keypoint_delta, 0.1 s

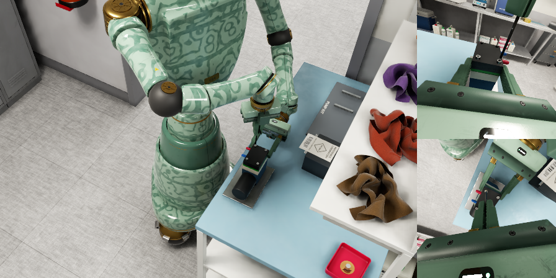R 166 1098 935, 1 100 0, 98 -1 21, 3. L 185 1196 935, -47 19 -86, -88 1 48, 56. Base. Camera 1296, 1 77 63, 100 -1 0

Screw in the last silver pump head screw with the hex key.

R501497497507501494490501508 L500500500509500495491500505 B500500500
